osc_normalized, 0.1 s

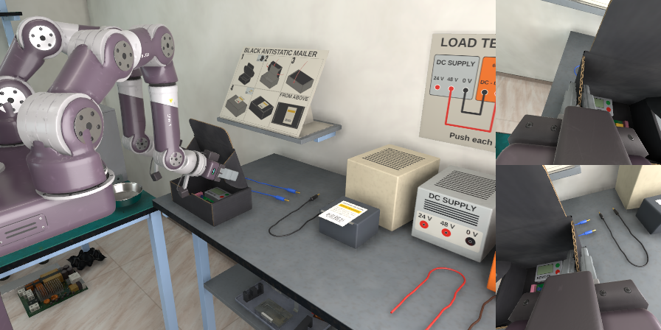R 523 -54 134, 86 -3 -50, -4 -100 -1, 13. L 528 142 134, 87 1 -50, 2 -100 1, 12. Base. Camera -114 -851 579, 61 69 -38, 74 -68 -5

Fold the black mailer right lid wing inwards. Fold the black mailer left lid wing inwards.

[0.000, 0.002, 0.001, 0.000, 0.000, 0.000, 0.74, 0.001, -0.003, -0.001, -0.006, -0.003, 0.003, 0.75, 0.000, 0.000, 0.000]
